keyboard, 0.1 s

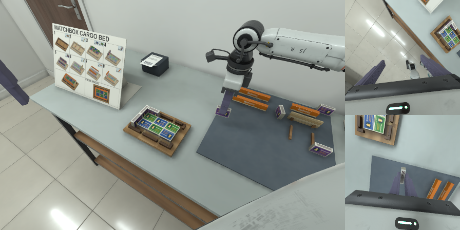R 190 422 409, 0 100 0, 41 0 91, 14. L -380 223 223, 0 100 0, 93 0 38, 128. Base. Head -22 48. Camera 529, 0 74 67, 100 0 0

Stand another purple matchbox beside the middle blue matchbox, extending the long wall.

R> a24 w2 e1 x2
